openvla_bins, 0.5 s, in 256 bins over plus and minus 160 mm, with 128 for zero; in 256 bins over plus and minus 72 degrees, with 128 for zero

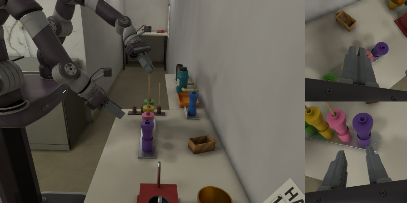R -122 36 780, 64 57 52, 36 37 -86, 34. L -10 -130 880, 51 85 -14, -66 28 -70, 4. Base. Camera 519, 2 -92 -39

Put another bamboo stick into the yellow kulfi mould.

128 128 128 128 128 128 93 128 163 142 128 128 128 0 128 128 128
